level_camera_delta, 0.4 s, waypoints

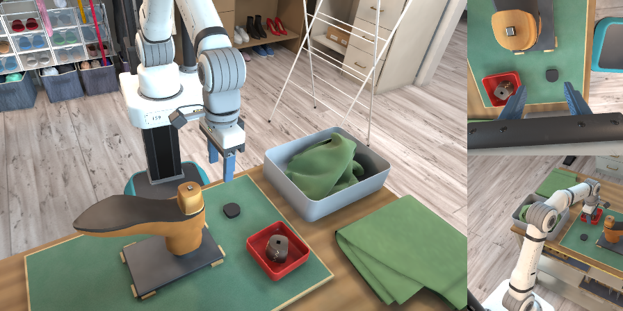R -13 472 521, 0 100 -1, -49 1 87, 58. Camera 679, 2 64 76, 100 -3 0

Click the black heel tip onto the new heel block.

R531647538500499499500
